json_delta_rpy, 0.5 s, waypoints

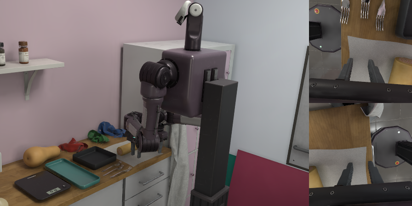R 347 -172 911, 0 0 -100, -100 4 0, 35. L 368 -16 924, 2 0 -100, 100 0 2, 35. Base. Camera -764 1255 1708, 60 -75 -27, -77 -64 6

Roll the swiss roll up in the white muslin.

{"right": {"position": {"x": 6.6, "y": 7.2, "z": -6.1}, "rotation": {"roll": 0.1, "pitch": 0.0, "yaw": 1.5}}, "left": {"position": {"x": -9.1, "y": 3.5, "z": -17.9}, "rotation": {"roll": -0.1, "pitch": 1.2, "yaw": 0.0}}, "base": {"forward": 0.1, "left": -0.2, "turn_left": 0.0}}
